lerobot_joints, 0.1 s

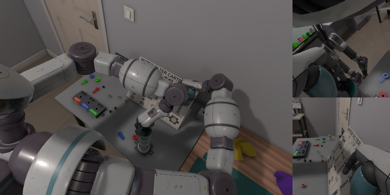R joints 47 62 -16 92 106 -84 -23, 615 -420 244, -33 33 -88, 71 71 0, 39, tips 22 17 145, 22 98 146, 9 54 93. L joints 105 -17 -93 82 120 -107 -116, 375 -307 253, -3 3 -100, 77 -64 -4, 23, tips 22 -37 153, 33 -80 154, 8 -80 154. Torso joints 502. Base. Camera -24 -402 1063, 57 15 -81, 31 -95 4
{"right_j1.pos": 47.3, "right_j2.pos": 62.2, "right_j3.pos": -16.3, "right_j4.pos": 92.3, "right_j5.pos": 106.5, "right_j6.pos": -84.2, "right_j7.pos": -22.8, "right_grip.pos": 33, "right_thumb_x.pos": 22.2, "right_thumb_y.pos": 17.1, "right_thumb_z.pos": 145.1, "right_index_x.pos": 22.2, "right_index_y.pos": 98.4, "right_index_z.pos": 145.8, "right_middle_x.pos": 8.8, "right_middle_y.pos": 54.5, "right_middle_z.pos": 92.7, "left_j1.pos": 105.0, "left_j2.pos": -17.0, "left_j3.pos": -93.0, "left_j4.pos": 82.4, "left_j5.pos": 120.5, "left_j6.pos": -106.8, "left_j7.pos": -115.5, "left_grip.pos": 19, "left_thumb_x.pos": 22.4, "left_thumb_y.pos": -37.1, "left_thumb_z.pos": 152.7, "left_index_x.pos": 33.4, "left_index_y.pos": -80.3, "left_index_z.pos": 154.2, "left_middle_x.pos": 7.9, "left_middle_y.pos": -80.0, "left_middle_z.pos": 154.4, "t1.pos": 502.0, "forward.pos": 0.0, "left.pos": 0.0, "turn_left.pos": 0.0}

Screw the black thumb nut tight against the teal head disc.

{"right_j1.pos": 47.2, "right_j2.pos": 62.3, "right_j3.pos": -16.2, "right_j4.pos": 92.3, "right_j5.pos": 106.5, "right_j6.pos": -84.1, "right_j7.pos": -22.9, "right_grip.pos": 33, "right_thumb_x.pos": 22.1, "right_thumb_y.pos": 17.0, "right_thumb_z.pos": 145.1, "right_index_x.pos": 22.2, "right_index_y.pos": 98.6, "right_index_z.pos": 145.9, "right_middle_x.pos": 8.8, "right_middle_y.pos": 54.6, "right_middle_z.pos": 92.3, "left_j1.pos": 104.9, "left_j2.pos": -16.8, "left_j3.pos": -92.9, "left_j4.pos": 82.7, "left_j5.pos": 120.7, "left_j6.pos": -106.3, "left_j7.pos": -114.4, "left_grip.pos": 8, "left_thumb_x.pos": 21.9, "left_thumb_y.pos": -39.6, "left_thumb_z.pos": 152.2, "left_index_x.pos": 33.4, "left_index_y.pos": -79.3, "left_index_z.pos": 153.7, "left_middle_x.pos": 7.9, "left_middle_y.pos": -79.1, "left_middle_z.pos": 153.9, "t1.pos": 502.0, "forward.pos": 0.0, "left.pos": 0.1, "turn_left.pos": 0.0}
